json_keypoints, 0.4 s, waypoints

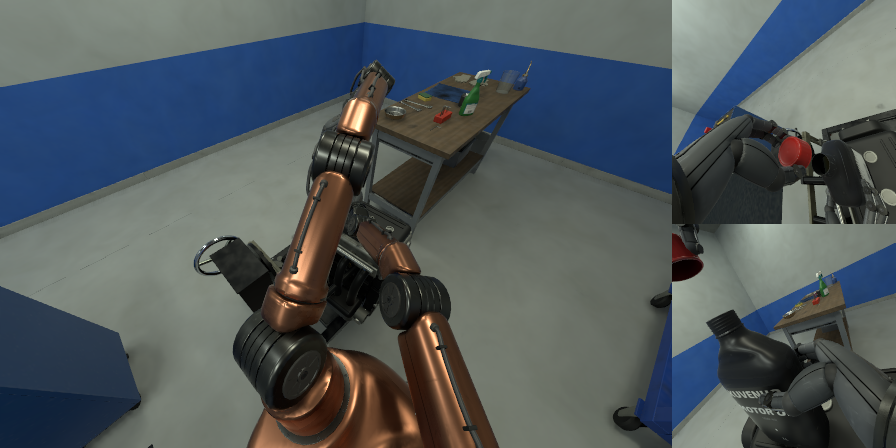R 499 489 1061, 0 97 -25, 100 0 -1, 48, tips 13 13 105, 18 73 105, 4 74 105, -10 74 102. L 496 520 1227, 0 -1 -100, 56 -83 1, 30, tips 13 -18 104, 21 -62 106, 4 -59 105, -8 -36 47. Camera 35 56 1604, 46 46 -76, 71 -71 0
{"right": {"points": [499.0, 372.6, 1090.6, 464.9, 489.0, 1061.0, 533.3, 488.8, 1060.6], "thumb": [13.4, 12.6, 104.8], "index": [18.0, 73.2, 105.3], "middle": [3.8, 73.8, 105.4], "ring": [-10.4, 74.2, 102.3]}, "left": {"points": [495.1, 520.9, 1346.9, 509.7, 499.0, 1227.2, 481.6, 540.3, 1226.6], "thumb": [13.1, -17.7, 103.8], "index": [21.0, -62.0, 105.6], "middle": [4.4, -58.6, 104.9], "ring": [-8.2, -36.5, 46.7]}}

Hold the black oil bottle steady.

{"right": {"points": [498.7, 372.3, 1091.7, 472.1, 488.5, 1061.4, 525.9, 488.2, 1061.0], "thumb": [17.8, 56.0, 86.5], "index": [17.0, 46.5, 101.0], "middle": [3.3, 58.2, 102.5], "ring": [-10.5, 68.2, 102.1]}, "left": {"points": [495.5, 518.7, 1330.7, 505.6, 503.5, 1210.9, 486.7, 531.7, 1210.5], "thumb": [16.1, -48.2, 92.7], "index": [17.9, -43.3, 100.1], "middle": [4.9, -44.3, 98.9], "ring": [-8.2, -36.5, 46.6]}}
